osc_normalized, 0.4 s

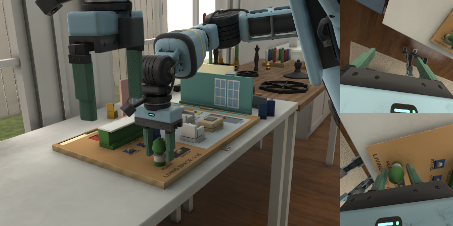R 466 77 48, -1 1 -100, 98 -20 -2, 52. L 385 376 269, 0 1 -100, 0 -100 -1, 110. Base. Camera 119 770 393, 40 -87 -30, -91 -41 -3

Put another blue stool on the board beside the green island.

[-0.022, -0.067, 0.338, -0.012, -0.005, 0.015, 0.05, 0.000, 0.000, 0.000, 0.000, 0.000, 0.000, -1.00, 0.000, 0.000, 0.000]
